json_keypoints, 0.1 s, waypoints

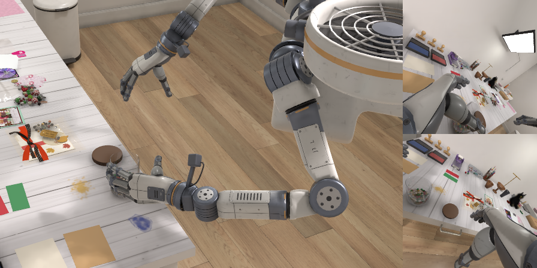R 462 -26 154, -2 0 -100, 88 47 -2, 96, tips 15 -12 123, 21 106 124, 4 106 125, -12 107 122, -28 104 102. L 378 270 147, 63 -77 -11, -78 -63 -1, 96, tips 15 12 123, 21 -105 124, 4 -106 125, -13 -107 122, -28 -104 102. Camera -94 1390 1062, 22 -80 -56, -95 -30 5
{"right": {"points": [465.2, -26.2, 273.9, 411.1, -53.2, 155.1, 513.6, 1.1, 152.7], "thumb": [14.7, -12.4, 122.9], "index": [20.8, 105.8, 123.9], "middle": [4.1, 106.4, 125.1], "ring": [-12.4, 106.9, 121.7], "little": [-28.0, 104.2, 102.3]}, "left": {"points": [303.1, 362.4, 160.2, 333.2, 233.4, 146.3, 423.4, 306.3, 147.5], "thumb": [15.0, 12.3, 122.9], "index": [21.0, -105.5, 123.9], "middle": [4.4, -106.1, 125.4], "ring": [-12.7, -106.7, 121.6], "little": [-27.9, -104.0, 102.4]}}

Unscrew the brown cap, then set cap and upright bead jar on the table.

{"right": {"points": [464.6, -26.4, 274.3, 411.1, -53.7, 155.3, 513.4, 0.8, 153.3], "thumb": [14.7, -12.8, 122.8], "index": [21.7, 106.4, 124.2], "middle": [4.1, 106.3, 125.1], "ring": [-12.4, 107.1, 121.6], "little": [-28.7, 104.4, 101.9]}, "left": {"points": [301.8, 364.0, 162.1, 331.9, 234.9, 148.6, 422.0, 307.9, 150.0], "thumb": [14.9, 12.4, 123.3], "index": [21.1, -105.5, 123.9], "middle": [4.5, -105.9, 125.4], "ring": [-12.6, -106.8, 121.9], "little": [-27.8, -105.0, 101.5]}}
